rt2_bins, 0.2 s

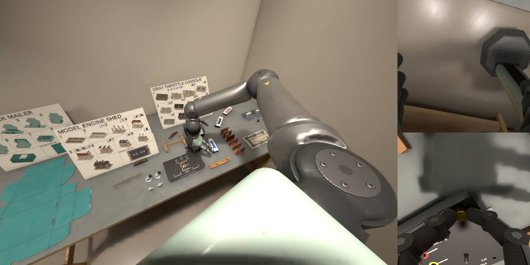R 503 -281 57, 0 -2 -100, -59 -81 1, 9, tips 0 -17 144, 23 95 136, 0 9 146, -23 95 135. L 317 483 384, 0 0 -100, 0 -100 0, 126, tips 0 76 145, 23 -74 147, 0 -74 147, -23 -74 147. Base. Head -34 49. Camera 118 -45 739, 54 -37 -75, -57 -82 0

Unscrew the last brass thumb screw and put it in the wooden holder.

0 129 128 129 128 130 218 255 128 128 128 128 126 129 128 128 128 128 125 129 128 128 128 128 128 128 0 128 128 128 128 128 128 128 128 128 128 128 128 128 128 128 128 128
